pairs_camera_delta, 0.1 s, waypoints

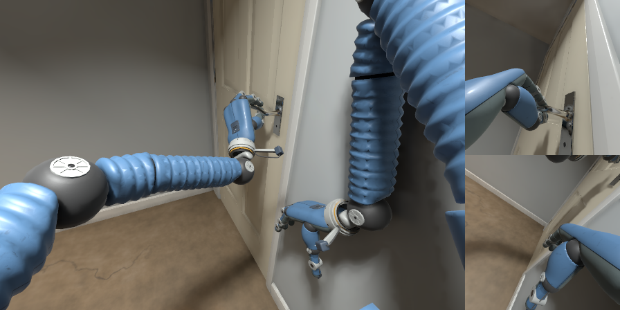R 216 304 693, 0 87 50, -40 -45 80, 154, tips 26 -17 196, 37 167 199, 7 168 200, -22 168 194. L 101 -188 814, 46 -38 80, 51 85 12, 8, tips 25 -58 196, 37 -82 197, 8 -103 202, -22 -87 194. Head -23 29. Camera 1267, 0 -87 -50

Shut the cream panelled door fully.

R: position x=+0 y=+0 z=+0 rotation rx=+0.1 ry=+0.0 rz=+0.0 | L: position x=-6 y=+3 z=+0 rotation rx=-0.8 ry=+0.1 rz=-0.1 grip=+19 thumb thumb_x=+1 thumb_y=+14 thumb_z=+0 index index_x=+1 index_y=-16 index_z=+1 middle middle_x=+0 middle_y=-8 middle_z=-2 ring ring_x=+0 ring_y=-18 ring_z=+0
